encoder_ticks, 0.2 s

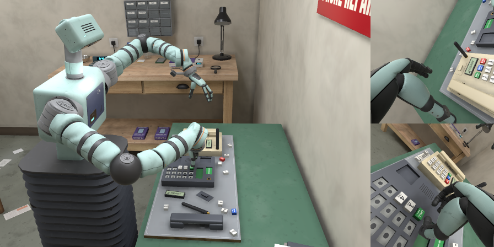R joints 66 45 -58 92 117 -73 -19, 483 -63 65, -3 0 -100, 1 100 0, 14, tips 14 21 91, 15 58 91, 6 36 62. L joints 93 89 -81 118 101 -58 46, 492 253 216, 0 0 -100, -91 42 0, 81, tips 13 10 103, 18 -89 104, 3 -90 105. Torso joints 258. Base. Camera 578 -1141 756, -10 90 -43, 99 10 -3
2795,2563,1385,3089,3379,1218,1836,14,14,21,91,15,58,91,6,36,62,3105,3065,1127,3392,3196,1389,2571,81,13,10,103,18,-89,104,3,-90,105,258,0,0,2048

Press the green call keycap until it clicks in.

2789,2563,1384,3092,3372,1223,1834,6,15,26,90,15,53,91,6,37,62,3105,3065,1127,3392,3196,1389,2571,81,13,10,103,18,-89,104,3,-90,105,258,0,0,2048
